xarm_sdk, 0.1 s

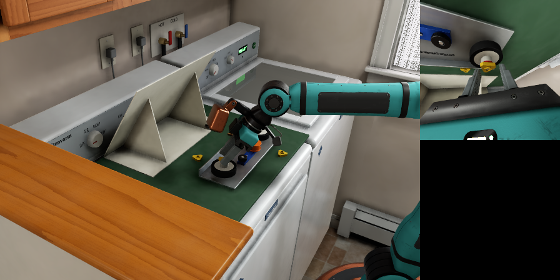R 559 230 85, 47 31 -83, -55 84 0, 42. Camera 56 1133 743, 45 -73 -51, -84 -54 3
arm.set_servo_cartesian([559.3, 229.8, 84.8, 179.9, 33.9, -146.8])
arm.set_gripper_position(323)

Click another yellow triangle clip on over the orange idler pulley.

arm.set_servo_cartesian([559.8, 229.7, 86.9, 179.9, 33.8, -146.7])
